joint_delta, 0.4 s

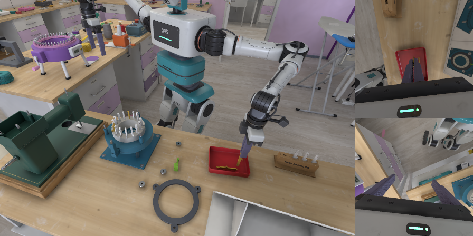R joints -16 126 26 114 -56 82 -146, 375 -332 303, 0 0 -100, 0 100 0, 128. L joints 88 118 -101 111 86 -77 -57, 210 579 92, 0 0 -100, 77 64 0, 4. Torso joints 373. Base. Camera 744 759 685, -52 -57 -64, -75 66 2

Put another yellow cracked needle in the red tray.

R500501500500500500500500 L488449468524479540579516 B500500500
